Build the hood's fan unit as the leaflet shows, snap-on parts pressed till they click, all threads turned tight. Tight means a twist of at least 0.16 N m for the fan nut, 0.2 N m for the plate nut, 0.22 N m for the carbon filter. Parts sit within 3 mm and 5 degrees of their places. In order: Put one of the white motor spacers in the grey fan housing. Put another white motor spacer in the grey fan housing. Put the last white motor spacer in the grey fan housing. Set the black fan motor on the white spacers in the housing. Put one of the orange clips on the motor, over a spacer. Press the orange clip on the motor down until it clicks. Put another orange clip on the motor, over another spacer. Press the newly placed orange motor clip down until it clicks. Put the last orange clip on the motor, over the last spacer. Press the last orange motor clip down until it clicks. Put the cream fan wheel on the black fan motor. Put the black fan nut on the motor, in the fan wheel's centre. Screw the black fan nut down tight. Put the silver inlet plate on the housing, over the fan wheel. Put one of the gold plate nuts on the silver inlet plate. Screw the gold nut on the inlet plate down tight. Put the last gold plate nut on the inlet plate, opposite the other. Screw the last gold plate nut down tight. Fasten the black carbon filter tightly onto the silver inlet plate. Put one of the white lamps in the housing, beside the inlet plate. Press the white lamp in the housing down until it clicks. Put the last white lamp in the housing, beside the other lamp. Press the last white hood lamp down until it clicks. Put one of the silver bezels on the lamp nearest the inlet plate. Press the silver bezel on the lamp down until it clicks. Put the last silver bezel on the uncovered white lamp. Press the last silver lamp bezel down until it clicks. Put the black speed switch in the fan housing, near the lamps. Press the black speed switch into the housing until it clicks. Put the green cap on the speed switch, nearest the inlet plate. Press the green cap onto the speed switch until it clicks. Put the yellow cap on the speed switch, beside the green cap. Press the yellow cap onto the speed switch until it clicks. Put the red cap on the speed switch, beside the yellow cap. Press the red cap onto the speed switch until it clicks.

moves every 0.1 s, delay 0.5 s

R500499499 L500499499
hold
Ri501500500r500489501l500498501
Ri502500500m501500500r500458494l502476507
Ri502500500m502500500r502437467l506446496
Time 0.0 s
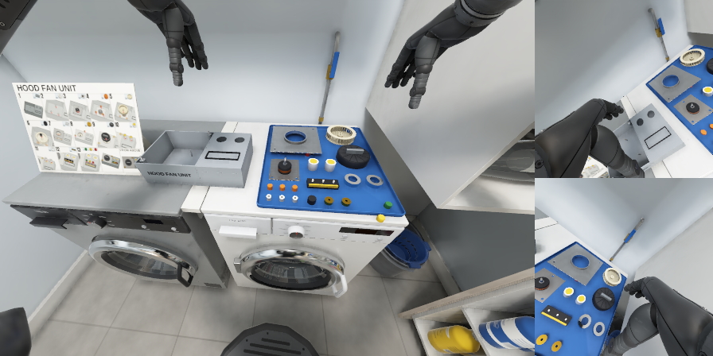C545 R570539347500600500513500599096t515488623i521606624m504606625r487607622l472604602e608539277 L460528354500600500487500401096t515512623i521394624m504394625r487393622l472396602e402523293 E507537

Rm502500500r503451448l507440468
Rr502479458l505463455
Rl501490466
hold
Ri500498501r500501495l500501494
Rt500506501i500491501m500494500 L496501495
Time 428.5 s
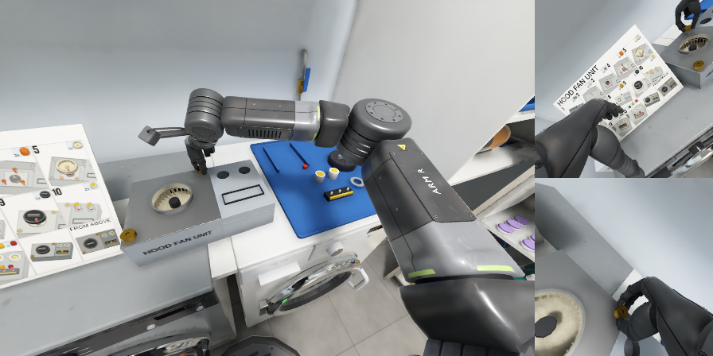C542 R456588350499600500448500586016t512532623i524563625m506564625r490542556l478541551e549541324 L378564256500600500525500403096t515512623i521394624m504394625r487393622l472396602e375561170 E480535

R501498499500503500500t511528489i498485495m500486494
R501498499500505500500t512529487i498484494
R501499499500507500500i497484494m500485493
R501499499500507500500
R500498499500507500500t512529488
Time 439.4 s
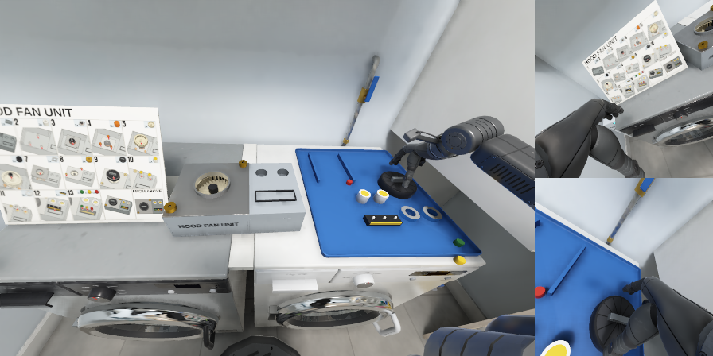C542 R619598364500600500522500598096t515488623i523602625m507606625r490540566l479539560e632561265 L378564256500600500525500403096t515512623i521394624m504394625r487393622l472396602e374562170 E480535

hold
hold
hold
R499499501
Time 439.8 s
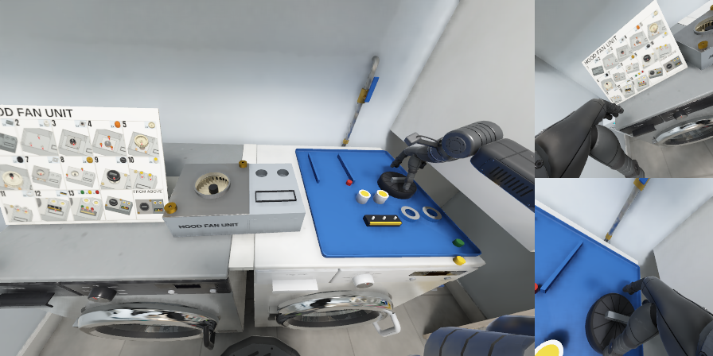C542 R620600364500600500522500597096t515488623i523602625m507606625r490540566l479539560e632561265 L378564256500600500525500403096t515512623i521394624m504394625r487393622l472396602e374562170 E480535

R498499501
R497499502
R497500502
hold
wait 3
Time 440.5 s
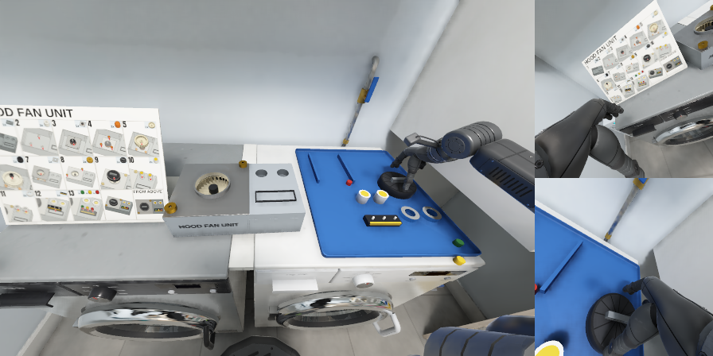C542 R619600365500600500523500597096t515488623i523602625m507606625r490540566l479539560e632561265 L378564256500600500525500403096t515512623i521394624m504394625r487393622l472396602e374562170 E480535

Rt500498499i500507497m500501499r500500501
Rt500490496i499515493m499507496r500501512l500500502
Rt500483490i498520489m498514491r498521540l499504526
Rt499481487i498522484m498515489r497563545l495535544
Rt500486487i499517487m498515488r496587522l491576527
Rt499493492i500511489m499511491r500566498l490579495
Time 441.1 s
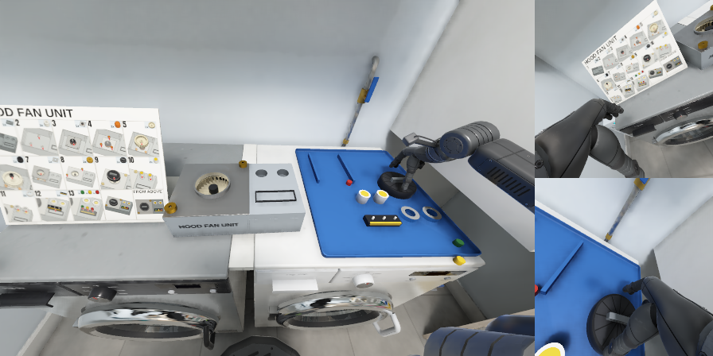C542 R619600365500600500523500597096t515487623i523603625m507607625r490540566l479539560e632561266 L378564256500600500525500403096t515512623i521394624m504394625r487393622l472396602e374562170 E480535

Ri500504496l495549478
Rt500499499m500503498r501509494l499516486
Rt501502502i500495504m500498502r500498502l502498502
R503504498t501504505i500492506m500495505r500495504l502496505
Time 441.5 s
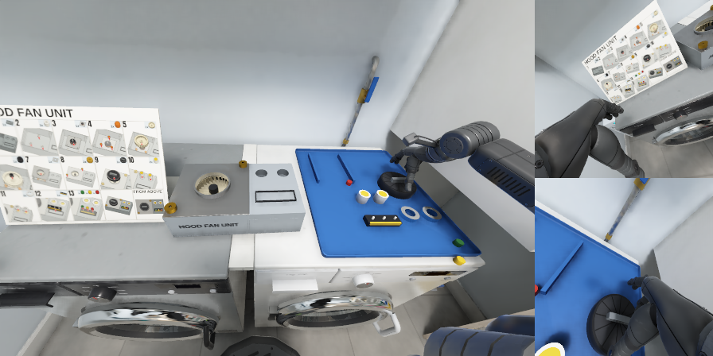C542 R619600365500600500523500597096t515467610i521626611m504623613r486599616l474576606e632561265 L378564256500600500525500403096t515512623i521394624m504394625r487393622l472396602e374562170 E480535

R506511496l502496504
R507517496t500504504i500495504m500495504r500496504l501497503
R504520497t500504502m500496503
R502518499t500504502
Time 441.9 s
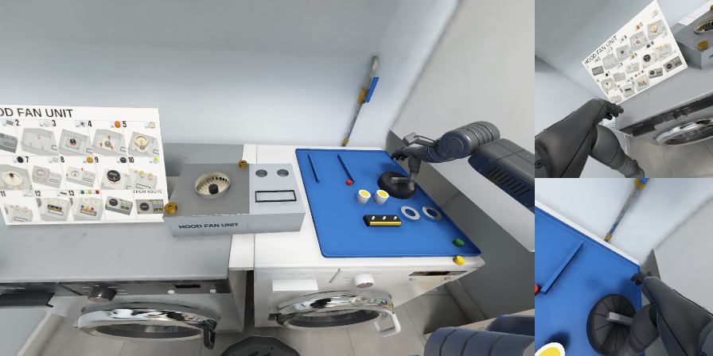C542 R619600365500600500523500597096t515464607i521629608m504630609r487629606l469623586e632561265 L378564256500600500525500403096t515512623i521394624m504394625r487393622l472396602e374562170 E480535

R500515500t500503502
Ri500497501m500499500
R499503500t500498499i500499500m500499501
Rt499500500i500499501
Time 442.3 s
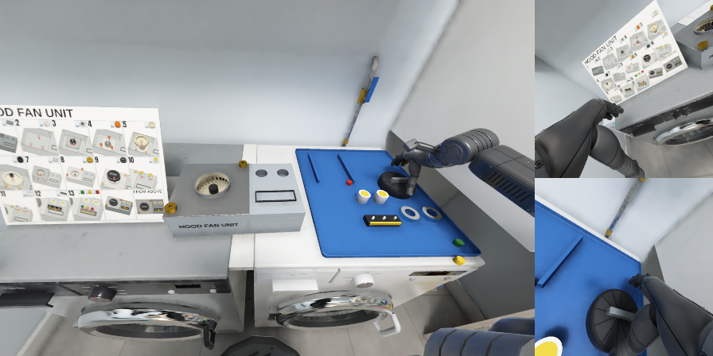C542 R621606364500600500523500597096t515470612i521622614m504623614r487623612l471618591e633561263 L378564256500600500525500403096t515512623i521394624m504394625r487393622l472396602e374562170 E480535

Rt500507504i500495503m500497501r500493504l500495505
Rt500504502i500497502m500496503r500494504l500497503
Rt500503502i500496503m500496503r500494504l501496504
Rt500502501i500497502m500497503r500495503l501495504
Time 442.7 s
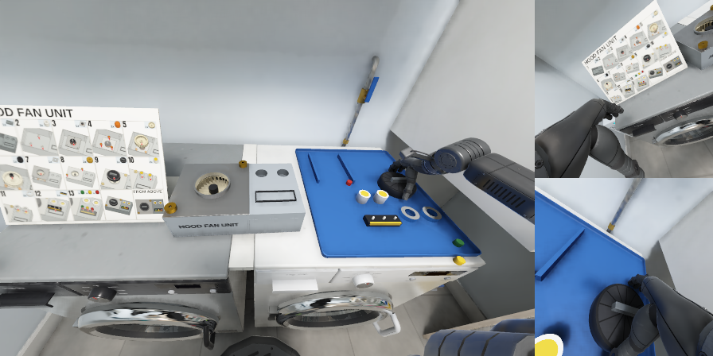C542 R621610363500600500523500597096t515472614i521619615m504621615r487622612l471618592e633561263 L378564256500600500525500403096t515512623i521394624m504394625r487393622l472396602e374562170 E480535

Ri500496503m500496503r500495503
Rt500503502i500496503m500495503r500495503l500496503
Rt500503502i500496503m500495503r500495503l500494504
Rt500503502m500495503r500495502l500493505
